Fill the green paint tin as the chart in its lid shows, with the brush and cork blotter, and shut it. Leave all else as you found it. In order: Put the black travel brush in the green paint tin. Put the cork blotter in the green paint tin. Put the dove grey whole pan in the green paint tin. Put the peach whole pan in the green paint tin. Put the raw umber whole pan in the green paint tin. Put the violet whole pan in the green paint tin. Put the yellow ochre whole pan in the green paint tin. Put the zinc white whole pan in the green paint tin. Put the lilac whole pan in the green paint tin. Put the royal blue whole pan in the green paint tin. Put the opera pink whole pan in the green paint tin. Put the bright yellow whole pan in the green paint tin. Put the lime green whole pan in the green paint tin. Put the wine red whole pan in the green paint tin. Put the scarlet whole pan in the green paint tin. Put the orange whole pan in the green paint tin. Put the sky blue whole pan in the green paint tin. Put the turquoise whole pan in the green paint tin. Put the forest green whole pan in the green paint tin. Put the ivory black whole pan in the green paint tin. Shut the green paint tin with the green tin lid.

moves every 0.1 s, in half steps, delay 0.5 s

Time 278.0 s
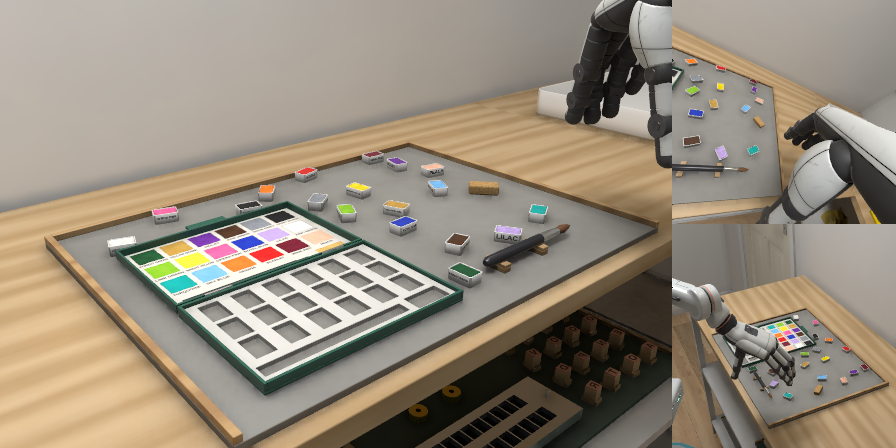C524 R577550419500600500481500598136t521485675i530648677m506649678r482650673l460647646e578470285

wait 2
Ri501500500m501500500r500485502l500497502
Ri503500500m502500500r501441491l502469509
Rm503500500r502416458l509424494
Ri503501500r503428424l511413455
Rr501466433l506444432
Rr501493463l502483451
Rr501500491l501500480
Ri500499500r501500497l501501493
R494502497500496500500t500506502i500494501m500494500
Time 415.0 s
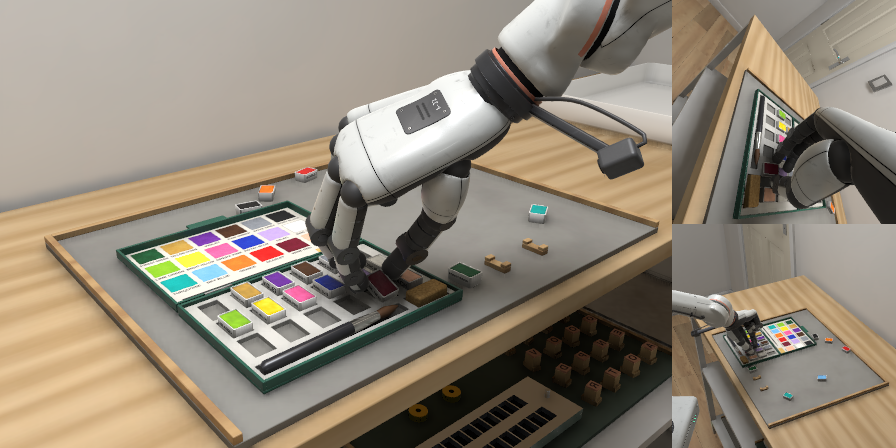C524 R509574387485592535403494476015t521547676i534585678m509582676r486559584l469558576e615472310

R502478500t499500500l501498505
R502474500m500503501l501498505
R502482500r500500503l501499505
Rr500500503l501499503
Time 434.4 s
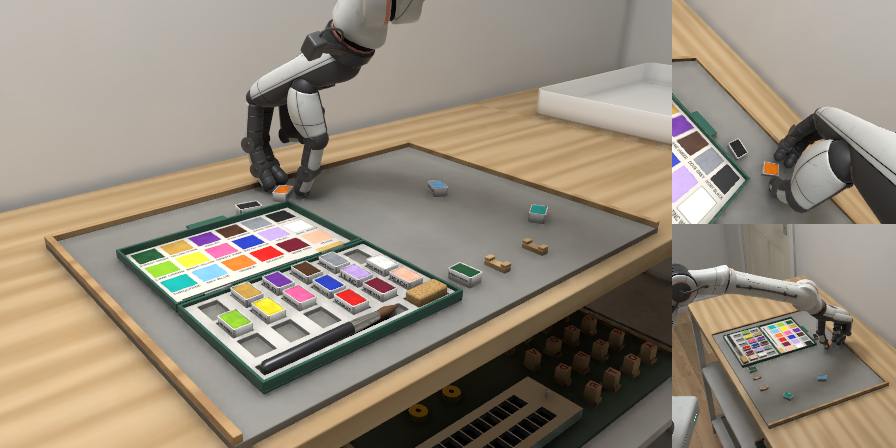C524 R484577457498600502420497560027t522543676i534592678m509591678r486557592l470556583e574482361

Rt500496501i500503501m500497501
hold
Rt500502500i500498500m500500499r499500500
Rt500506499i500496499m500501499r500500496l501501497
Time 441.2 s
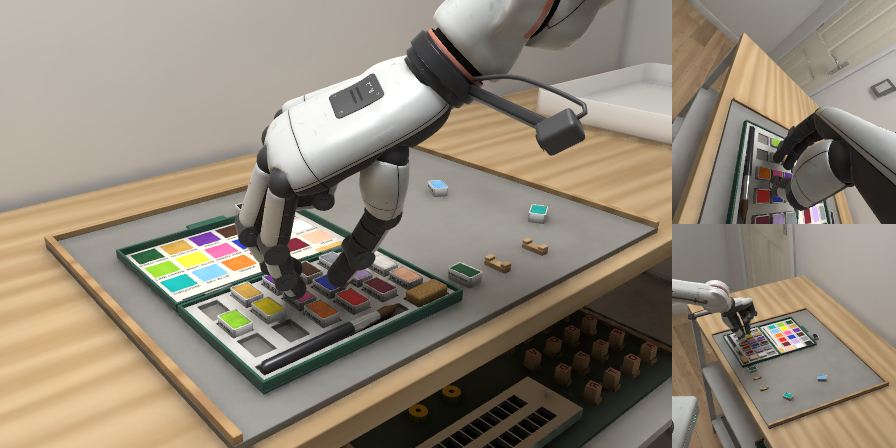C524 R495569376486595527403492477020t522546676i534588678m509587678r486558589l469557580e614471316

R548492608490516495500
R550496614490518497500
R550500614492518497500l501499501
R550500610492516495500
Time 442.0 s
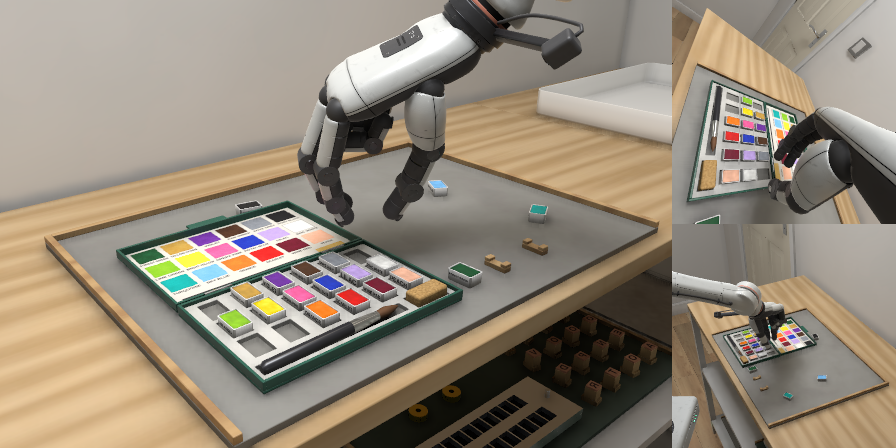C524 R510565408492598518400493494030t522541676i534592678m509592678r486557594l469556584e604469322

R550510608492516499500
R547512604494516499500
R542514591494514499500
R530516566496510498500
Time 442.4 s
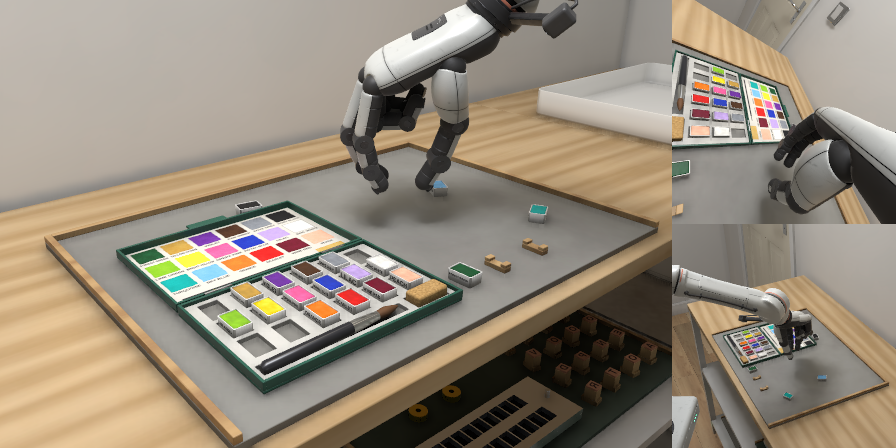C524 R521566431496599510400495507030t522541676i534592678m509592678r486557594l470555585e596470335

R517516539500506498500
R507510515502502500500
hold
hold
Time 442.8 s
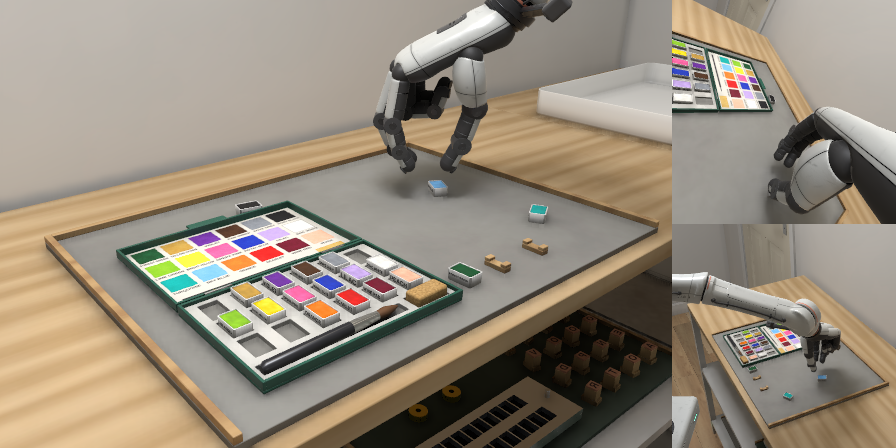C524 R531568454497600503402497518030t522541676i534592678m509592678r486557594l470555585e593475354

R500496498
R500500498
R500514498
R500530498t500502500i500498500m500498500
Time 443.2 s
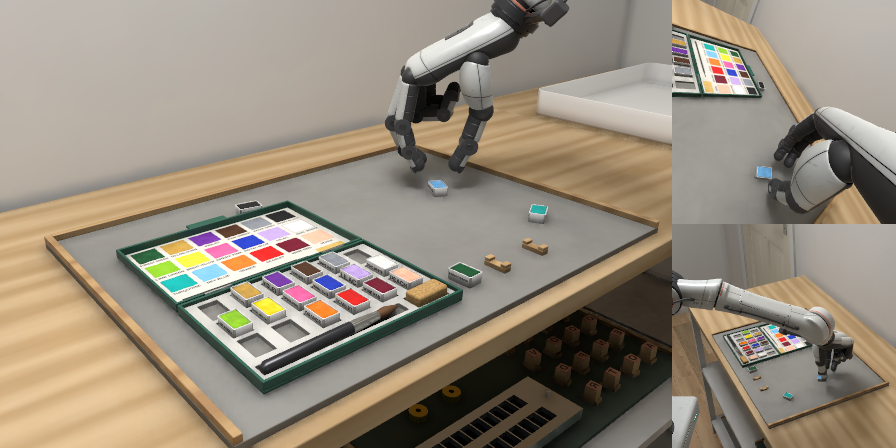C524 R535572461498600500402498522030t522541676i534592678m509592678r486557594l470555585e592479362

R502530498r500500499l500500499
R502518496t500504499i500497499m500498499r500500496l500501497
R502508496t500503500i500495500m500496500r500501500l500501500
Rt500508500i500495500m500495500r500500501l500500501
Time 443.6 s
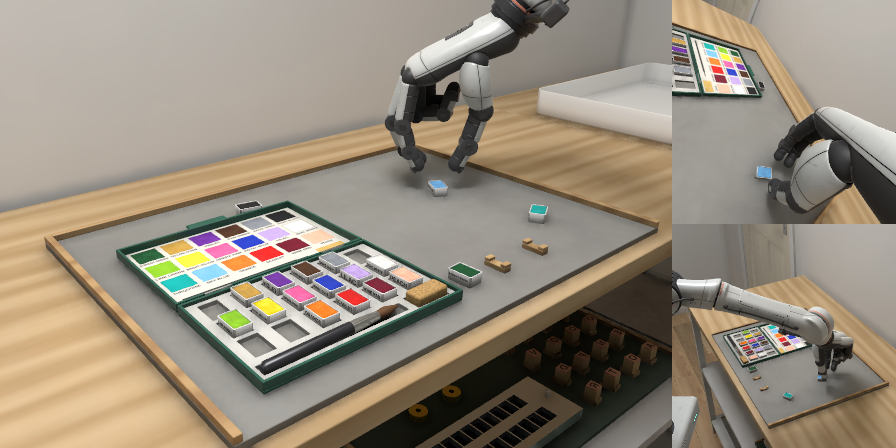C524 R535572461498600501402497522030t522541676i534592678m509592678r486557594l470555585e592478362

Rt500507501
Rt499503501i500494500m500495500
Rt500499500i500499500m500499500
Rt500502499i500497499m500499500r500501498l501500499
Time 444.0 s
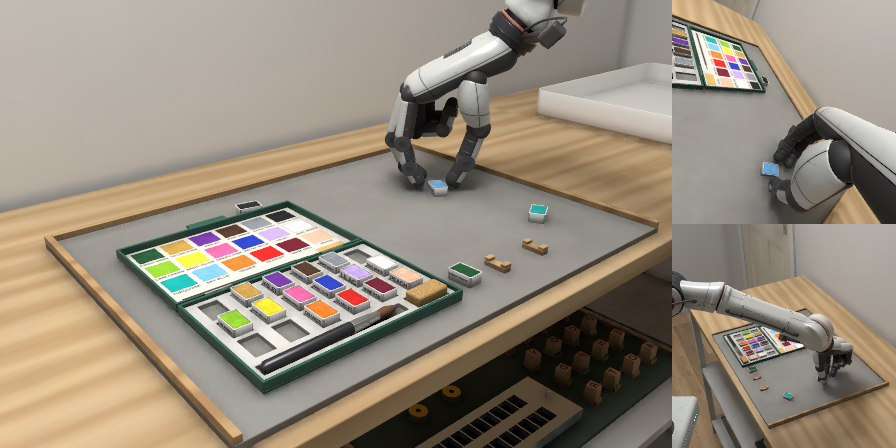C524 R534577461498600501402498522026t522543676i534590678m509590678r486557593l470555584e592479364

Rt500504498m500500499r500500496l501501496
R502498500t500506498i499496499m500498499r500500496
R502494500r500500496l501501496
R502486498t501504499r500500496l500501497
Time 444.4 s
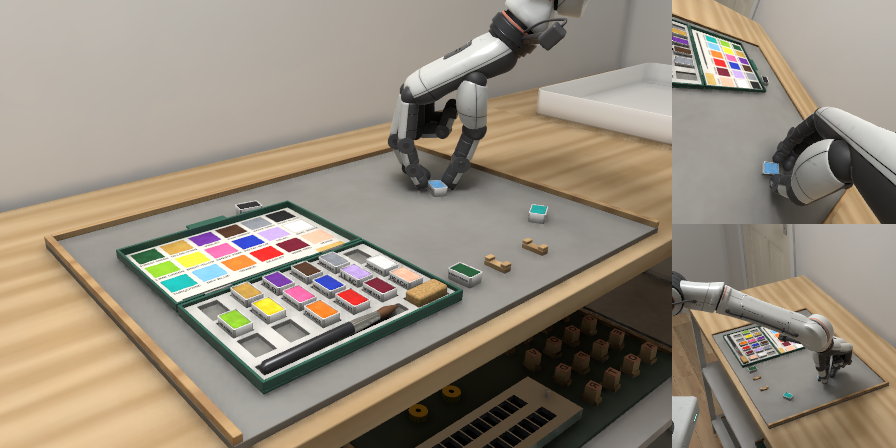C524 R534577461498600501402498522015t522548677i534585679m509584678r486557594l469555585e592479364

R502478498r500500496l500501497
R499472494r500501496l500501497
R488468475502498500500
R473466448506492499500
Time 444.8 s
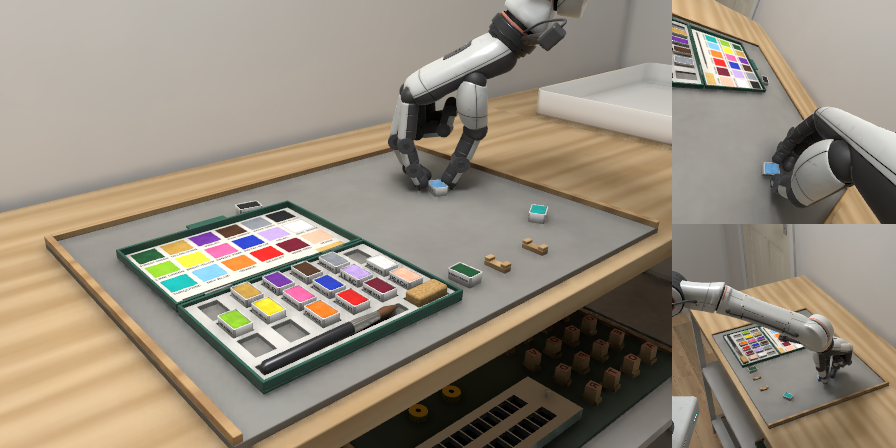C524 R534578461498600501402498522013t521549676i534585678m509583677r486557590l470556581e592479364

R461470417510488497500r499502499
R453478400510486499500
R448482390510482499500
R446486388510482501500
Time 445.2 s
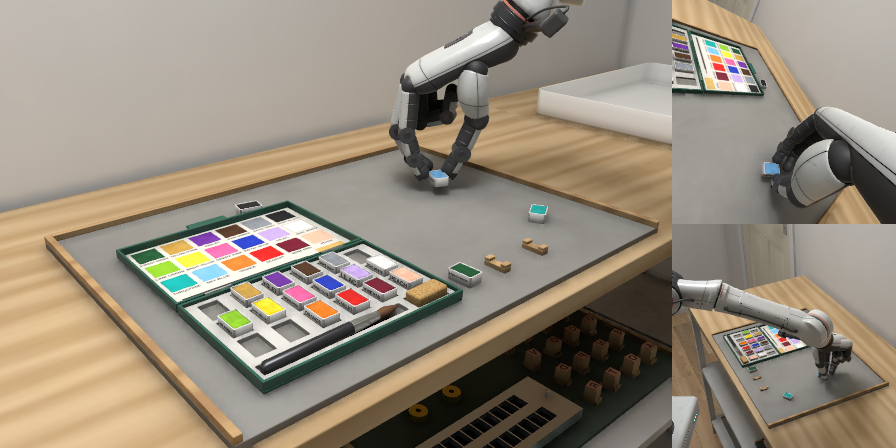C524 R534573460498600501402497522013t521549676i534585679m509582677r486557585l470558577e592478362

R446490388510482501500
R448492386510482501500
R448494388510482501500
R448496390510482503500
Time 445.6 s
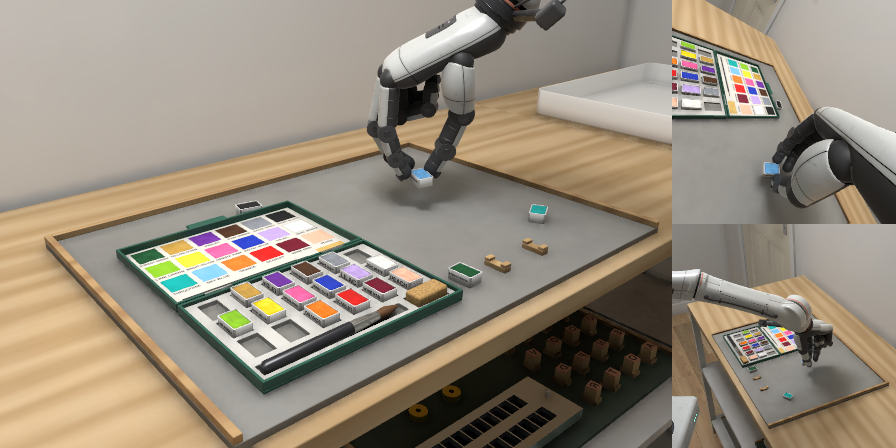C524 R525568443498600509401497512013t521549676i534585679m509582677r486559584l469558576e593473348

R448500390508482503500
R448500390508482505500
R446502388508482505500
R448504390508484505500
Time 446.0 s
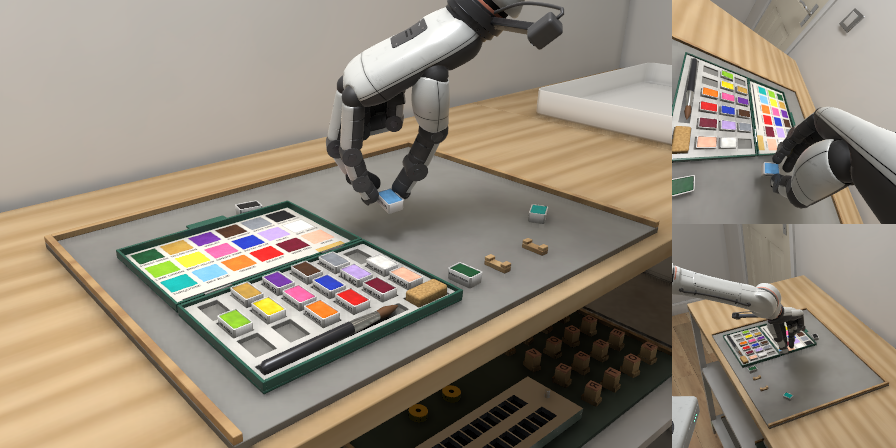C524 R513566419497598518400497499013t521549676i534585679m509582677r486559584l469558576e597470331

R453508396508484505500
R458510405508484505500
R468512433504488504500
R480514460500492504500
